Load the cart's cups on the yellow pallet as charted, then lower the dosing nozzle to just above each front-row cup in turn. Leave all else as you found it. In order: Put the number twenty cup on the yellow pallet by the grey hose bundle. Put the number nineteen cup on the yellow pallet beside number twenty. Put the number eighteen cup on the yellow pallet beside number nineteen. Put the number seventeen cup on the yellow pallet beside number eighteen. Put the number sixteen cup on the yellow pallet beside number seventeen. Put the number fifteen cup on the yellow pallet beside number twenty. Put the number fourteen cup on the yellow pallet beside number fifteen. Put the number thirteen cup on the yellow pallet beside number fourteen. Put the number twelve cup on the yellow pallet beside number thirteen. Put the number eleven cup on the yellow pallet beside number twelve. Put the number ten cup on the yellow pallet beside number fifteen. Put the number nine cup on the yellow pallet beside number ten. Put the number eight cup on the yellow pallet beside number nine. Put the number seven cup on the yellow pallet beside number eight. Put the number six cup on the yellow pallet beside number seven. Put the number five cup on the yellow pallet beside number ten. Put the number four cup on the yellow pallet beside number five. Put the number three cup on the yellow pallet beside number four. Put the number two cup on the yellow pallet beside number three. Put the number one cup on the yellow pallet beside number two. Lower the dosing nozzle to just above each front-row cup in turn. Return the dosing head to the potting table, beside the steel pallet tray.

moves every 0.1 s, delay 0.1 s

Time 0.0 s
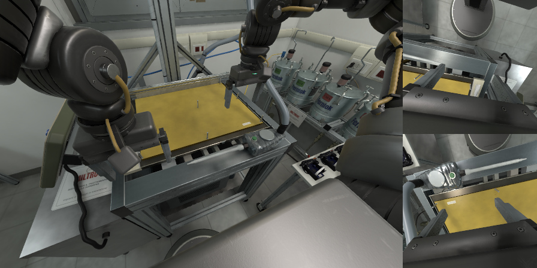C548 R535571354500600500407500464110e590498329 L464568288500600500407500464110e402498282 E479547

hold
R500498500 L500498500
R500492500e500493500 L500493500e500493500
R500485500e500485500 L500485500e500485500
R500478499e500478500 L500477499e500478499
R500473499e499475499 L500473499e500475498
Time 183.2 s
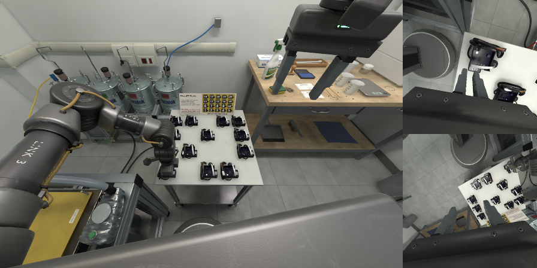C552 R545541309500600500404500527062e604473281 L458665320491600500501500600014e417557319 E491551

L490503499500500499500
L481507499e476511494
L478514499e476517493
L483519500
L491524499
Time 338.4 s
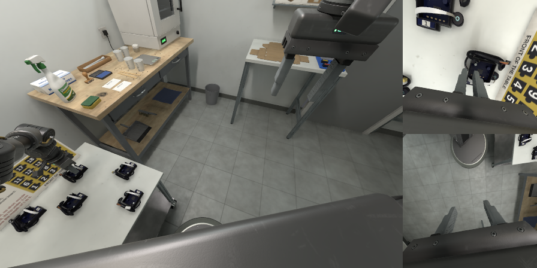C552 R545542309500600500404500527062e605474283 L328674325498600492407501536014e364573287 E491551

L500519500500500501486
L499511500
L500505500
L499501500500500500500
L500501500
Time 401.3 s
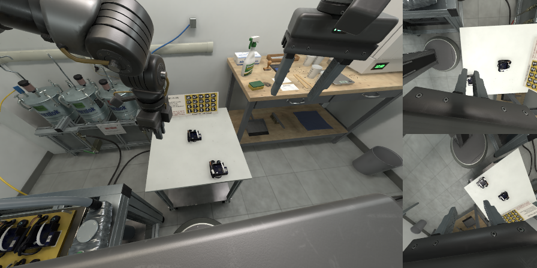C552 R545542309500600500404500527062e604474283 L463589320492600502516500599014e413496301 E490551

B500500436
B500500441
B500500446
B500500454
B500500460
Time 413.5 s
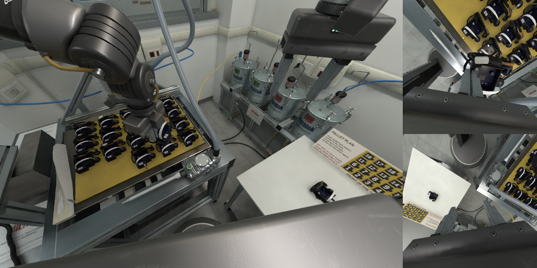C552 R545542309500600500404500527062e604474283 L455592319492600504541500591002e407498301 E490551

L468513495500513500500
L464513495500513500500e468508489
L455516494500515501500
L446519493500516500500
L439522492500517500500
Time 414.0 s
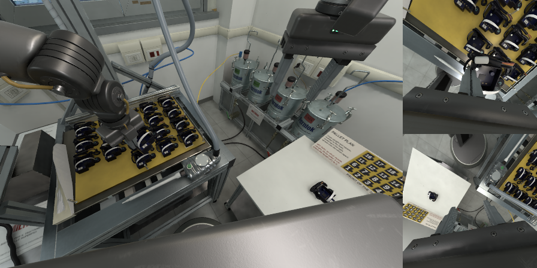C552 R545542309500600500404500527062e604475283 L435600316493600505563500578002e389504296 E490551

L436523492501517500500
L437523492501517501500e449524465
L442522492500516501500e456523464
L449521493500515501500e462523466
L461523495500512501500e472523475
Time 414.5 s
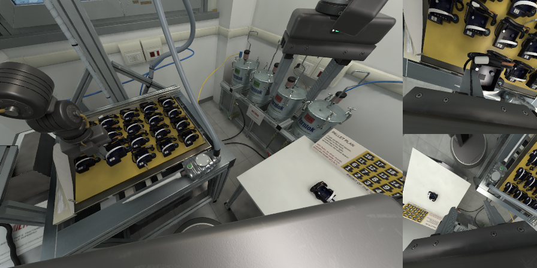C552 R545542309500600500404500527062e604475283 L405611313496600507582500557002e363516281 E491551

L472528497500508501500e482522486
L483541498500504500500e488531497
L491550499e490542503
L496551500501500500500
L499543500
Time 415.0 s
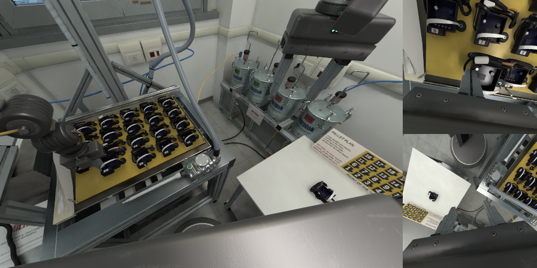C552 R545542309500600500404500528062e604475283 L394631311496600507588500548002e353531275 E491551

L501530500
L501518499
L501508499
hold
hold
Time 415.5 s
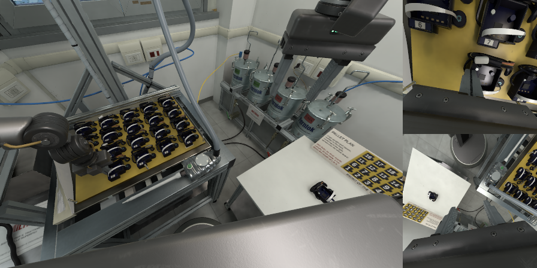C552 R545542309500600500404500527062e604475283 L394643311496600508587500548002e353542278 E491551

L500500500
hold
L500500500500500500514
L501500500500500500512
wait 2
L500493500
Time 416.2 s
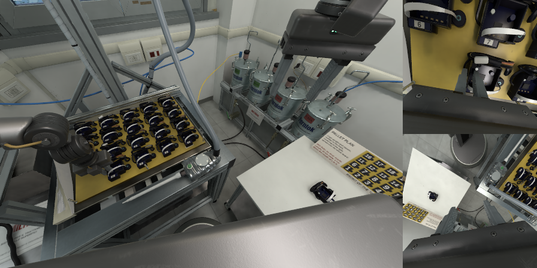C552 R545542309500600500404500527062e604475283 L394643311496600508587500549014e353542278 E491551

L500482501
L501465501
L501450500
L504446500e504463492
L511452501499499500500e508466499
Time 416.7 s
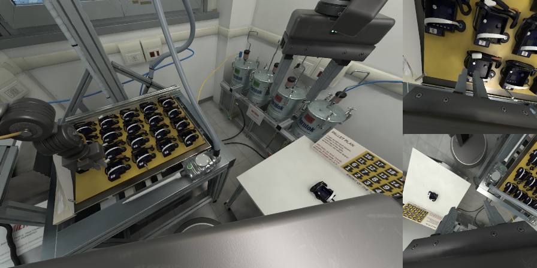C552 R545542309500600500404500527062e604475283 L395627311496600508587499549014e353535275 E491551

L521464502499494500500
L533473504499488500500
L546479506499482500500
L560481508499479500500
L568481508500477500500e559474546
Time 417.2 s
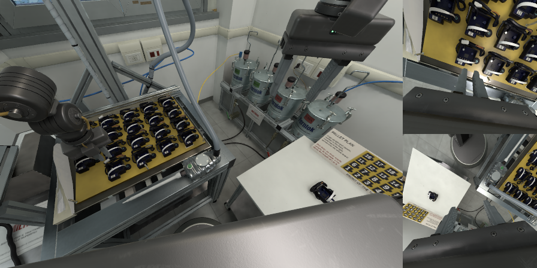C552 R545542309501600500404501527062e605475283 L410612313495600506577500564014e362521282 E491551

L569479508500476500500e562472540
L568475509500475500500e566465530
L567471509500476499500e566464520
L563469509500477499500e562469513
L558470509499478499500e554477509
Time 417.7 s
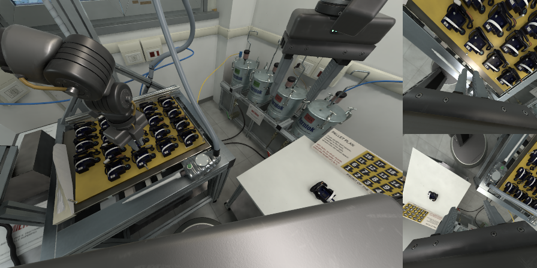C552 R545542309500600500404501527062e604474283 L444599317492600504545500589014e393505299 E491551

L549474508499481500500e545484506
L536481505500486500500
L521488503500492499500
L508495501
hold
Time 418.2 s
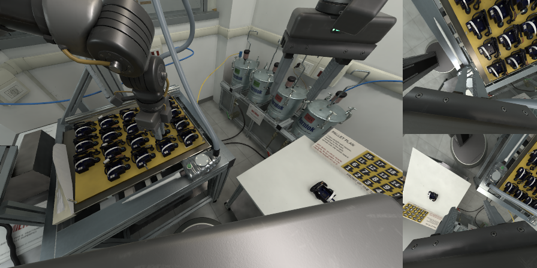C552 R545542309500600500404500527062e604474283 L463589320491600501521501598014e413497302 E490551

L499500500
hold
hold
B500500497
B500500492
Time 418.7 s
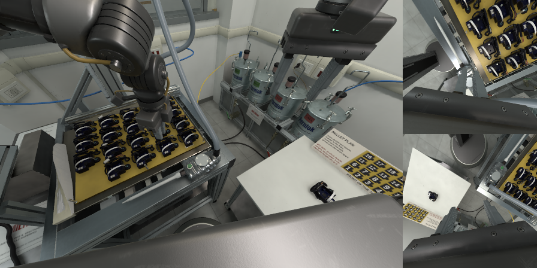C552 R545542309500600500404500527062e604474283 L463589320492600501521500598014e413497302 E491551

B500500485
B500500478
L501500500 B500500472
B500500467
L501500500 B500500461
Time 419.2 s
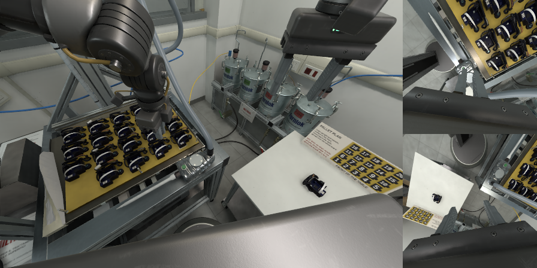C552 R545542309500600500404500527062e603474284 L463589320492600501521500598014e413497301 E491551

R501500499 B500500455
B500500451
B500500446
B500500441
L501500500 B500500436
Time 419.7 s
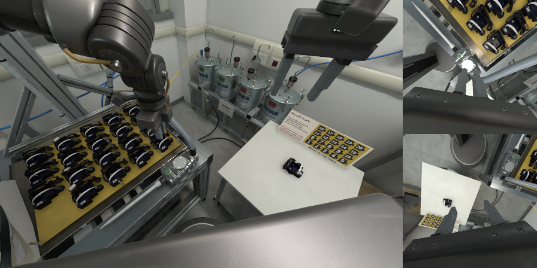C552 R545542309500600500404500527062e603475286 L464589320492600501521500598014e412497300 E491551

B500500433
B500500429
B500500427
B500500423
B500500421
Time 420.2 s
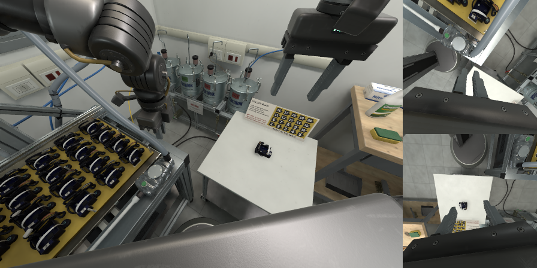C552 R545542309500600500404500527062e603475286 L464589320492600501521500598014e411497299 E491551

B500500419
B500500417
B500500417
B500500417
B500500416
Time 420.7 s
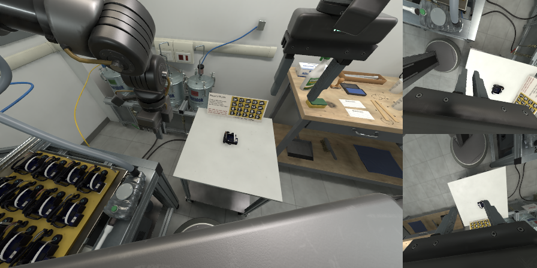C552 R545542309500600500404500527062e602475286 L464589320492600501521501598014e411497299 E491551

B500500416
B500500418
B500500419
B500500420
B500500422
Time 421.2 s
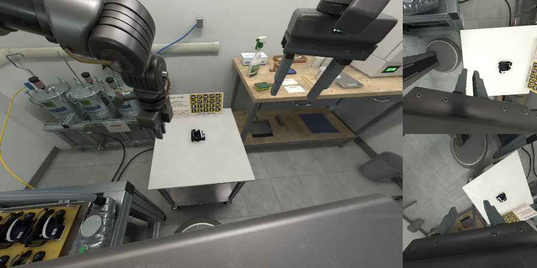C552 R545542309500600500404500527062e602475286 L464589320492600501521501598014e411497299 E490551

B500500426
B500500429
B500500433
B500500436
B500500440
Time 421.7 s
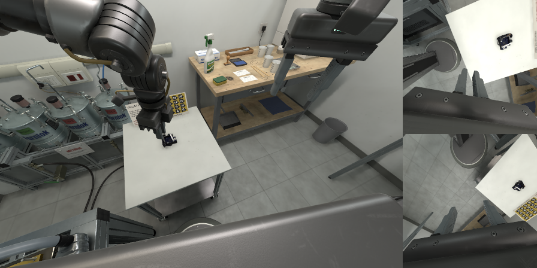C552 R545542309500600500404500527062e603475286 L464589320492600501521500598014e412497300 E490551

B500500444
B500500450
B500500455
B500500460
B500500466
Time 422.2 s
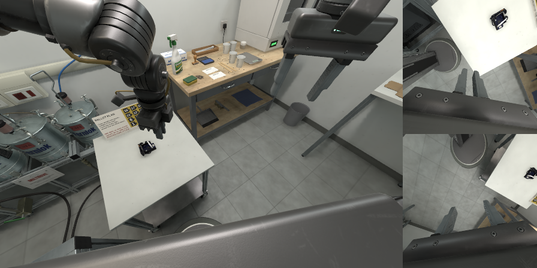C552 R545542309500600500404500527062e603475285 L464589320492600501521500598014e412497301 E490551

B500500472
B500500478
B500500484
R498500500 L498500499 B500500490
hold
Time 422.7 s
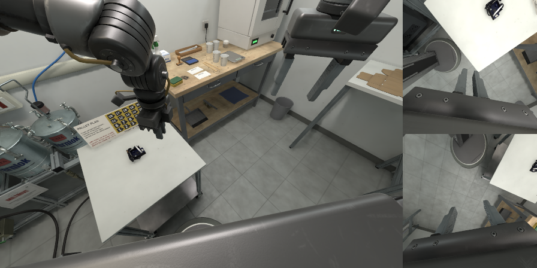C552 R545542309500600500404500527062e604475283 L464589320492600501521500598014e413497302 E490551

hold
hold
hold
hold
L493507504500497500500
L485516509500493500500
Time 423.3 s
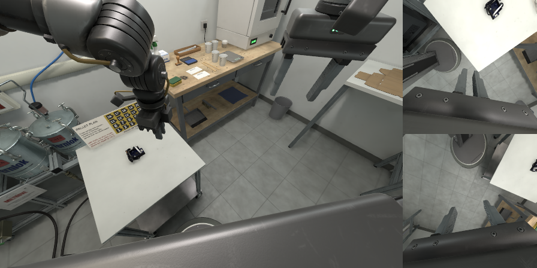C552 R545542309500600500404500527062e604474283 L463589320492600501521500598014e413497302 E491551

L474528516500488500500
L465536522500485500500
L459542525500483500500
L458545526500481500500
L458546526500481500500e477534507
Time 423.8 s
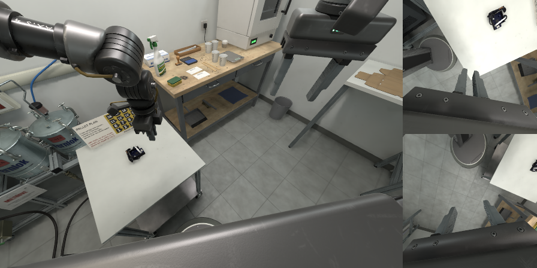C552 R545542309500600500404500527062e604474283 L450603329492600499500501600014e404509306 E491551

L457545527501481500500
L457545527501481501500
L457546527501480501500
L459545525501479500500
L463542523501479500500
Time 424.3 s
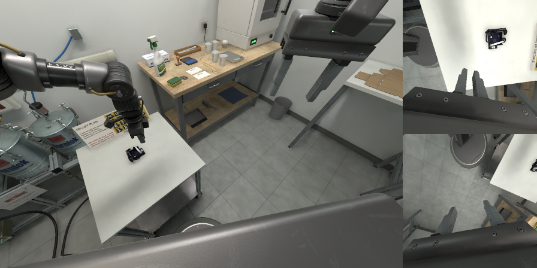C552 R545542309500600500404500527062e604475283 L429626342492600496467501594014e394527309 E491551

L472534518501483500500
L481527513501487501500
L483530512501491500500
L481538513501494500500
L479545514500495500500
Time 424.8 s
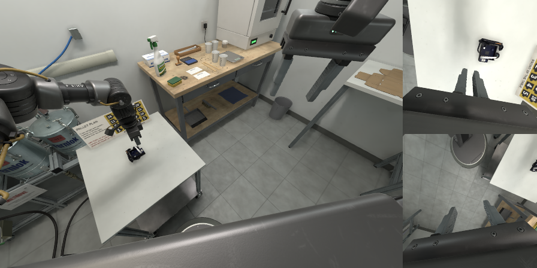C552 R545542309500600500404500527062e604475283 L415644351493600495443500582014e391542311 E491551

L481548513500495500500
L486540509501496500500
L492528506501497500500e505528500
L497514503
hold
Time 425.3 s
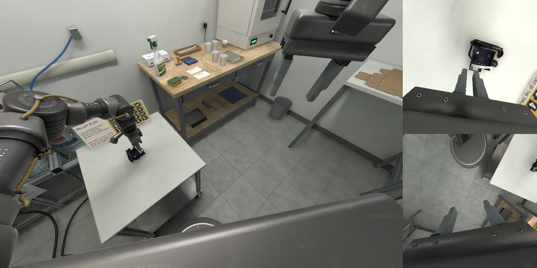C552 R545542309500600500404500527062e604475283 L407664356494600494437501577014e395559312 E491551

hold
hold
L493503494
L486507488501501501500
L484514487
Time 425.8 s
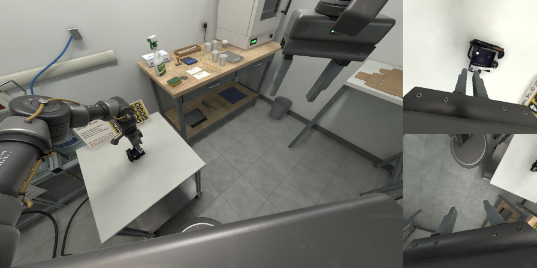C552 R545542309500600500404500527062e604475283 L406666356494600494436500577014e394561312 E491551

L488519490
L494524495
L498525499
L501523500
L500519500500500500486
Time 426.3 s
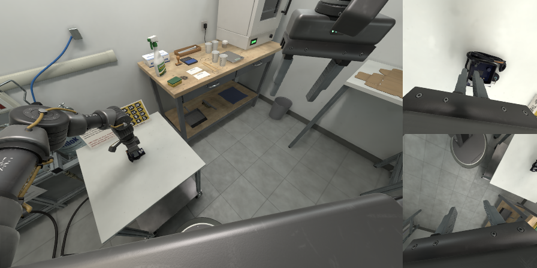C552 R545542309500600500404500527062e604475283 L401676352493600495437499578014e392568309 E491551

L500512500
hold
hold
hold
hold
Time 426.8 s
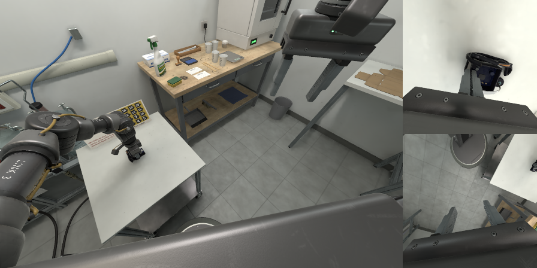C552 R545542309500600500404500527062e604475283 L401681352493600495437500578002e394572309 E491551

L500487500
L500472500
L500453500
L500440499e482454498
L500429500e483447497
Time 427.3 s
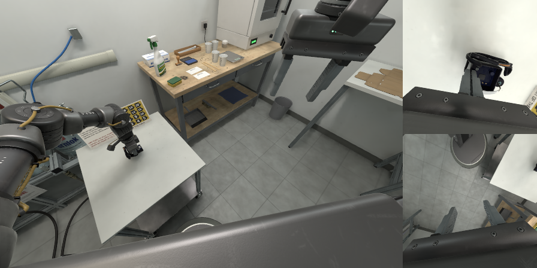C552 R545542309500600500404500527062e604475283 L401668352493600496437499578002e390565309 E491551

L501427499e485448494
L505431497e490454493
L509437495499501500500e494457493
L512451493499503500500e499465495
L516464491499507500500e501473496
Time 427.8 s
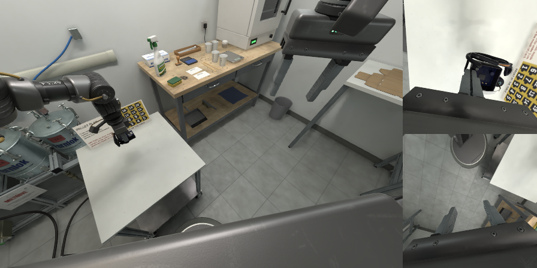C552 R545542309500600500404501528062e604475283 L403634351493600496438499578002e383540306 E491551

L526468487499514500500e503477497
L536466482500521500500e506472497
L547463477500525500500e515461498
L554462472499526500500e523459500
L558462471499527500500e526463501
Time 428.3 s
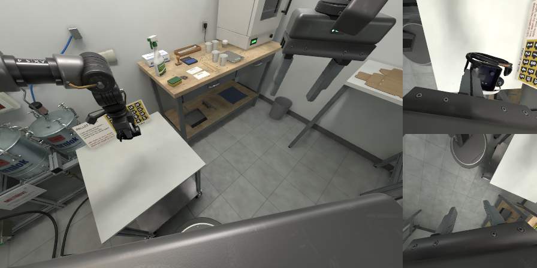C552 R545542309501600500404501527062e605474283 L420617342491600498465499594002e385525304 E491551

L558462470499527500500e528467501
L557462471499527500500e533464499
L557462471499527500500e540458495
L555464472499526500500e540460493
L551467474499524499500e536468492
